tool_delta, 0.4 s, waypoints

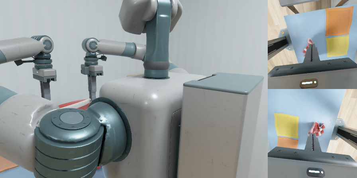R -206 249 916, 0 100 0, 70 0 -71, 3. L -366 251 758, 0 100 0, -71 0 71, 2. Base. Camera 563, 0 22 98, 100 -1 0

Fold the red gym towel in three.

R499500447500500500501 L500500447500500500498 B500500500
